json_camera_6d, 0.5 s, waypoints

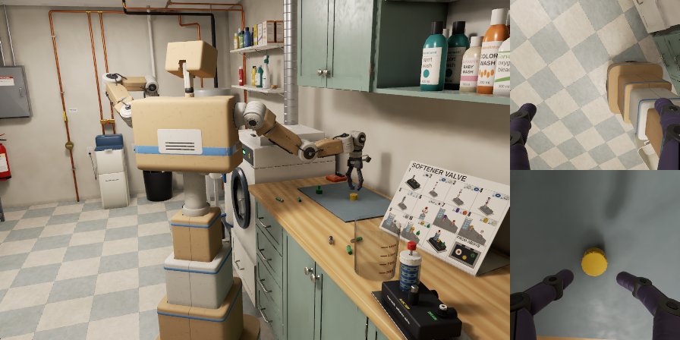R 481 77 1851, 3 97 26, 34 24 -91, 47, tips 0 -32 146, 0 32 147. L -552 -169 2104, 2 97 26, 97 4 -22, 126, tips 0 75 146, 0 -74 147. Base. Camera 642, -2 -97 -26
{"right": {"position": [0.481, 0.077, 1.851], "rotation": [0.941, -0.112, 0.319, 0.337, 0.235, -0.912], "gripper": 0.047, "thumb": [0.000, -0.032, 0.146], "index": [0.000, 0.032, 0.147]}, "left": {"position": [-0.552, -0.169, 2.104], "rotation": [0.225, -0.256, 0.940, 0.974, 0.036, -0.224], "gripper": 0.126, "thumb": [0.000, 0.075, 0.146], "index": [0.000, -0.074, 0.147]}, "base": [0.000, 0.000, 0.000]}

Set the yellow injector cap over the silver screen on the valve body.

{"right": {"position": [0.481, 0.121, 1.863], "rotation": [0.938, -0.111, 0.327, 0.345, 0.234, -0.909], "gripper": 0.047, "thumb": [0.000, -0.032, 0.146], "index": [0.000, 0.032, 0.147]}, "left": {"position": [-0.552, -0.168, 2.104], "rotation": [0.225, -0.257, 0.940, 0.974, 0.036, -0.224], "gripper": 0.126, "thumb": [0.000, 0.075, 0.146], "index": [0.000, -0.074, 0.147]}, "base": [0.000, 0.000, 0.001]}
